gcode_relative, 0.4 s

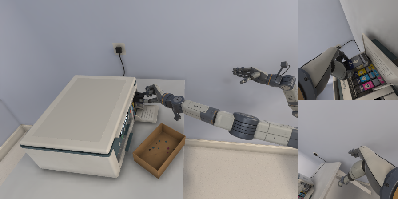R 506 -21 868, 62 77 -19, 78 -62 2, 96, tips 15 -12 123, 21 106 124, 4 106 125, -13 107 122, -28 104 102. L 713 486 859, 69 69 -23, -71 70 0, 17, tips 15 -25 124, 15 -70 125, 7 -43 68, -10 -41 61, -21 -40 55. Camera 102 838 1448, 64 -41 -65, -59 -81 -7

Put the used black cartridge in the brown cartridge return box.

T1 G91 G1 X0.0 Y-0.1 Z0.0
T2 G91 G1 X-41.3 Y-38.3 Z6.8 A0.1 B0.0 C0.1 S1.9
T2 M100 (middle) 0.0 -0.1 -2.8
T2 M100 (ring) 0.1 -1.0 -3.3
T2 M100 (little) -0.5 0.2 -1.6
